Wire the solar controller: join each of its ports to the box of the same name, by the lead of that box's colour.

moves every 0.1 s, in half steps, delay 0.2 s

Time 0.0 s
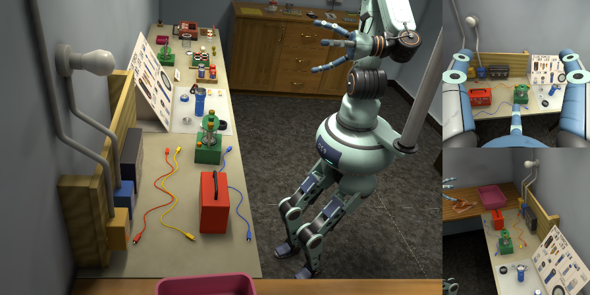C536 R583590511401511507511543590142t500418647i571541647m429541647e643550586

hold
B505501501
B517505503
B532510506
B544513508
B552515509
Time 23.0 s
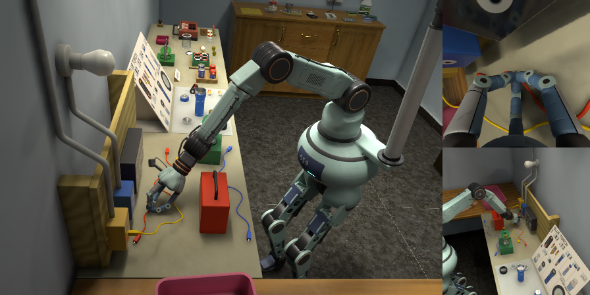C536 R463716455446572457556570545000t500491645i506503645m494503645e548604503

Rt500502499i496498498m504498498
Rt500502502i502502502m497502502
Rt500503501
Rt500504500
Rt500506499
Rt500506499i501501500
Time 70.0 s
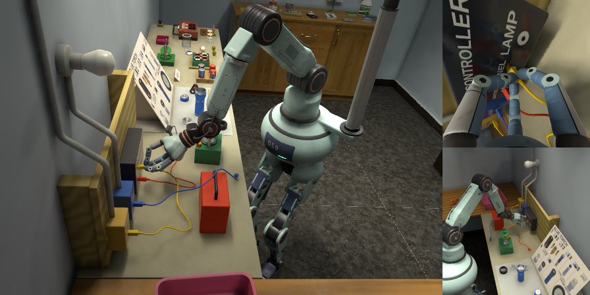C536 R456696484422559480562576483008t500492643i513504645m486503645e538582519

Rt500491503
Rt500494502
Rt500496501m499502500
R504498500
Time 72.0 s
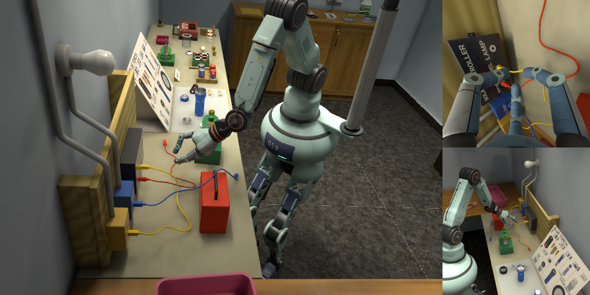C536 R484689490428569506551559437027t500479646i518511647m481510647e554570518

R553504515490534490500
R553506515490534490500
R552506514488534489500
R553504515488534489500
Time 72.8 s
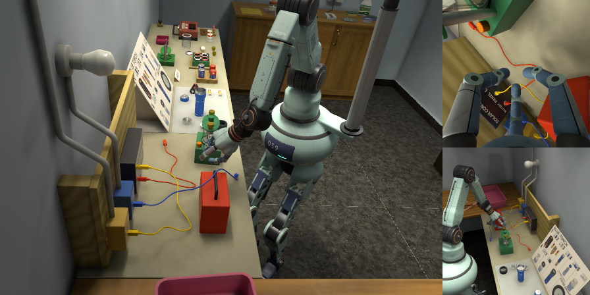C536 R507691496447581524518539410027t500479646i518511647m481510647e562565518

R553506510489536487500
R553508508490534490500
R553508508490534490500
R551510507490534488500
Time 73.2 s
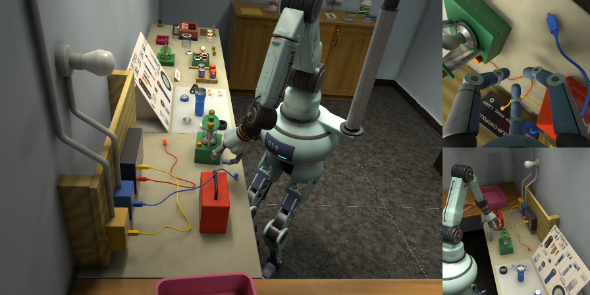C536 R519693499460587529496530405027t500479646i518511647m481510647e565564519

R548512503490534488500
R545516501490534488500
R539518498490534490500
R531518494491530491500
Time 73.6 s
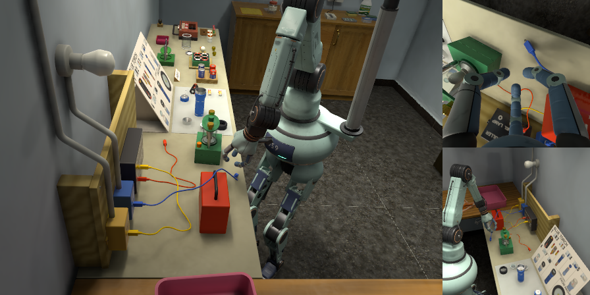C536 R531696500475592530474524406027t500479646i518511647m481510647e566563519

R523518492493526492500
R514516494496520495500
R509510496497512496500
hold
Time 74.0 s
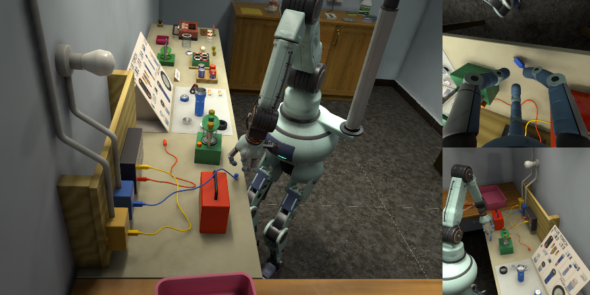C536 R537699498486595529458521412027t500479646i518511647m481510647e565564518

R500502500
hold
R500500500
R499504502
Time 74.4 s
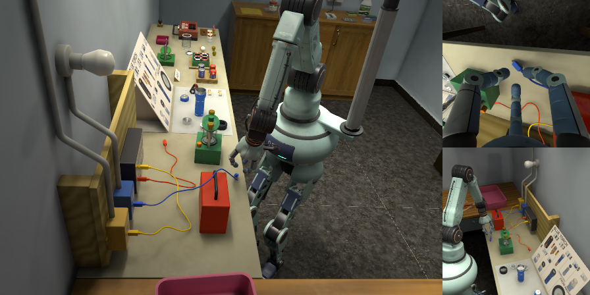C536 R538701498489595529454521414027t500479646i518511647m481510647e565565517

R497514505498500499500
R495524509496498498500
R493528510
R493528510497498501500
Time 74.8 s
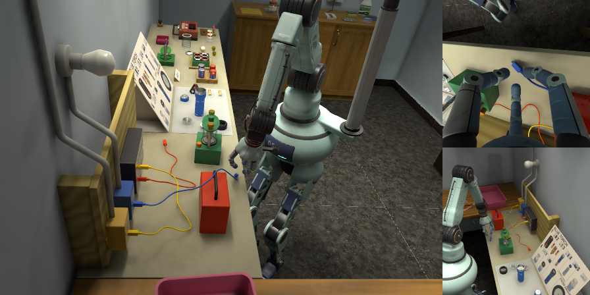C536 R538703499489595528454520414027t500479646i518511647m481510647e564566517

R495530509497498501500
R495528509498498499500
R496524507
R497520505
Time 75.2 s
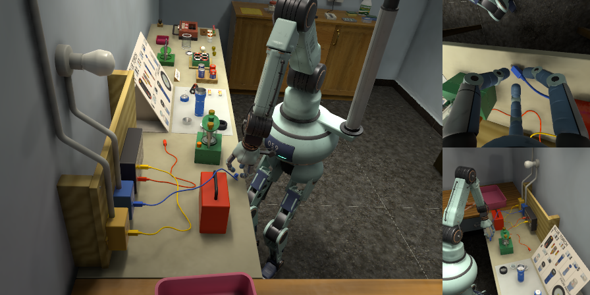C536 R537709501489596526455519412027t500479646i518511647m481510647e561569514

R498516504
R499510502
hold
hold
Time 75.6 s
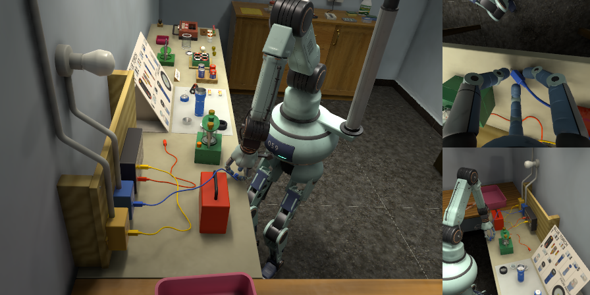C536 R536713502489596526456519412027t500479646i518511647m481510647e558572512

Rt500502501i498499500m502499500
Rt500502499i495497498m505498498
Rt500502500i497498499m503499499
Rt500503499i496497498m505498498
Rt500501501i499500501m501500501
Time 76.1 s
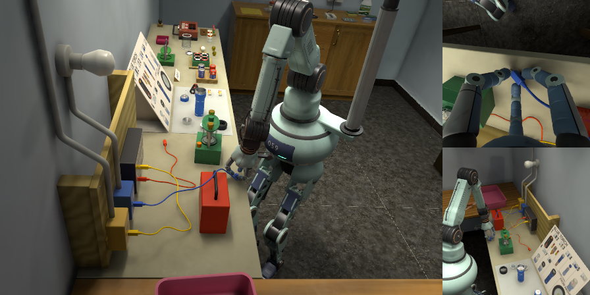C536 R536713502489596526456519412023t500480646i517510647m483509647e558572512

Rt500502499i496498499m503498499
Rt500507497i490495495m509495495
Rt500512494i485491491m515491491
Rt500512494i484491490m517491490
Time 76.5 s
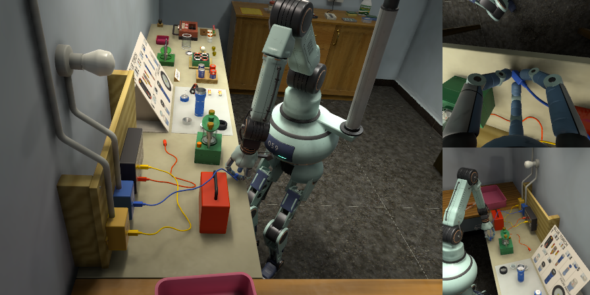C536 R536713502489596526456519412016t500483646i513507646m486508646e558572512

hold
Rt500504498i484495491
R498500499
hold
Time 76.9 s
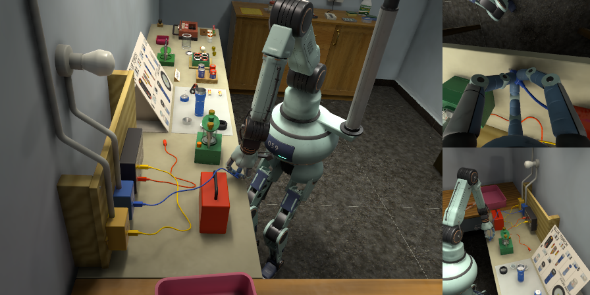C536 R536713502489596526456519412006t500492642i512503644m488504644e558572512

R500498500
R500494500m516495491
R500488500i483496491
R500482500
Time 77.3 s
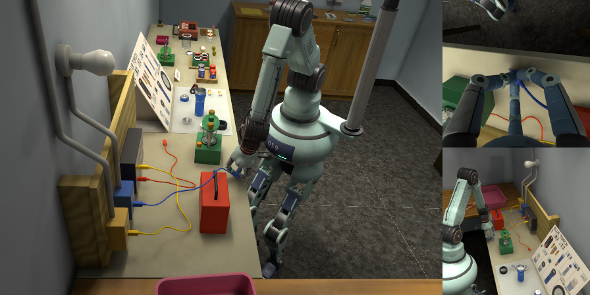C536 R536713502489596526456519412006t500491642i511503644m488503644e558572512

R500480500m517496491
R500482500
R500488500
R500494500
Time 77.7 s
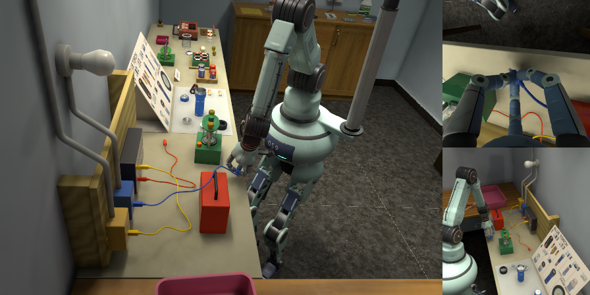C536 R536709502489596526456519412006t500491642i511503644m488504644e559570514

hold
Ri483497491
hold
Rt500503499
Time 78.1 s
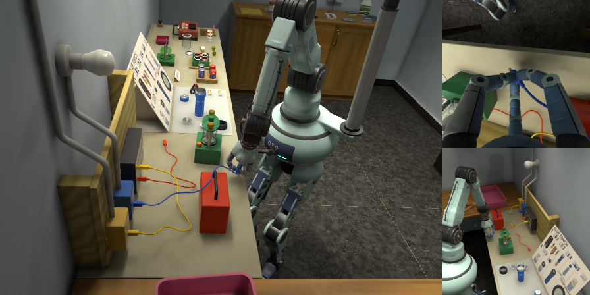C536 R536708502489596526456519412006t500491642i511503644m488504644e560568515

hold
R500496500t500506497i479495488m521494488
R496478500505494498500t500509495i476493485m524493485
R489458499512490495500
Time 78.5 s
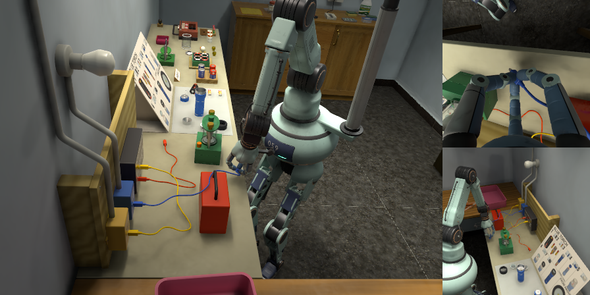C536 R536708502489596526456519412006t500491642i511503644m488504644e560568515

R486438497519486494500i476493484m524492484
R481422497524482493500
R479416498525478491500i475493484
R476416499527476492500m525492484
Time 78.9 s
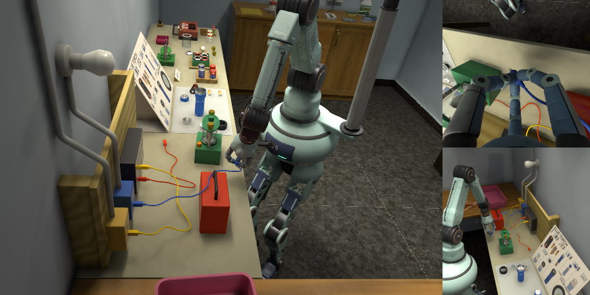C536 R533698502490593535464529411005t500493642i511503644m488504644e562565518

R471422498526474493500t500507496
R469430499525472495500
R464442499522470498500
R460454499518468500500
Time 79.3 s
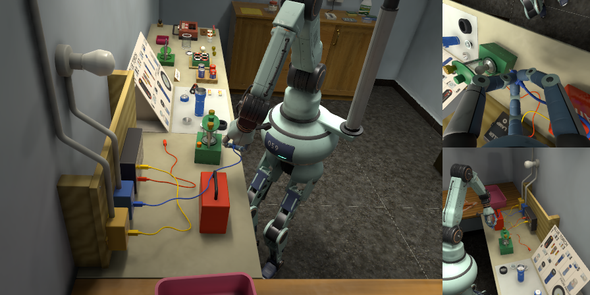C536 R528680502487586549482547413005t500493642i511503644m488504644e566562521

R457464500515466501500i475494484m525493484
R457472500514466503500
R456478502513466505500
R456478502512466504500
